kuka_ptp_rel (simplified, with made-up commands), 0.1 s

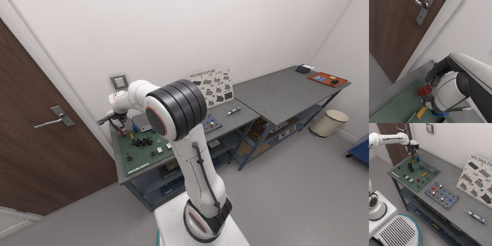R joints -17 17 102 2 29 -20, 668 221 77, -1 0 -100, 92 39 -1, 40, tips 21 36 177, 34 97 179, 9 97 178, -14 57 94, -30 56 85. Torso joints 438. Base. Head -28 45. Camera 14 118 657, 63 -34 -70, -47 -88 0

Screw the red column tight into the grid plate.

PTP_REL {A1 -0.02, A2 -0.04, A3 0.22, A4 0.10, A5 -0.22, A6 0.02}
